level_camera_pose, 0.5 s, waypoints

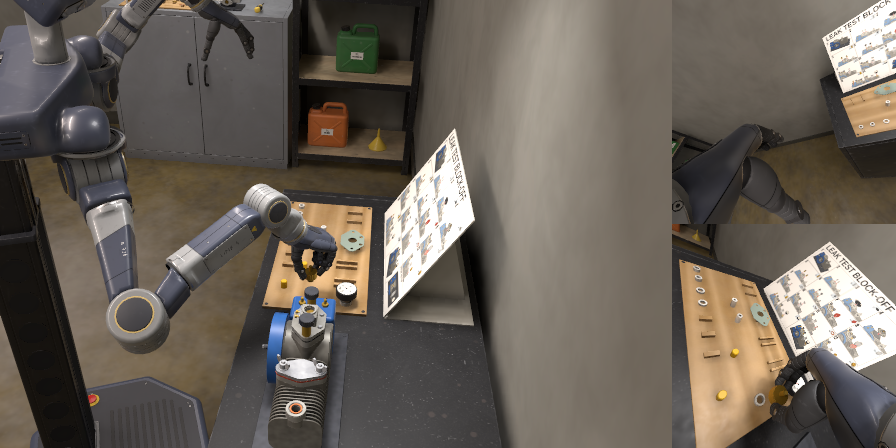R -17 808 1058, 0 100 0, 81 0 59, 21, tips 15 25 124, 24 62 125, 6 61 125, -10 41 57, -22 41 51. L -258 528 1594, 0 100 0, -95 0 -32, 96, tips 15 12 123, 21 -106 124, 4 -106 125, -13 -107 122, -28 -104 102. Base. Camera 887, 2 55 84, 100 -4 0
R496702514500600500581500559021t500500500i500500500m500500500r500500500l500500500 L435632648500600500405500468096t500500500i500500500m500500500r500500500l500500500 B500500500

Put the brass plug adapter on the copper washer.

R495677499501600501575499566006t501514497i499493498m499494498r499502499
